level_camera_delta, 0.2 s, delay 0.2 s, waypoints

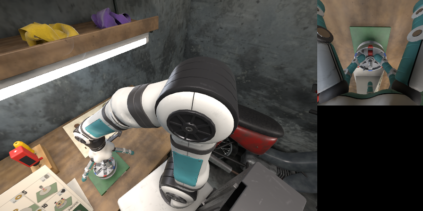R -244 629 246, 0 100 0, -8 0 -100, 154, tips 0 -119 127, 112 -36 129, 12 15 147, -69 95 129, -19 -7 146. Base. Camera 730, 0 71 70, 100 0 0

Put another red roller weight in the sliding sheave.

R465475537500501500501t500500500i500501500m500501500r500500500l500500500 B500500500
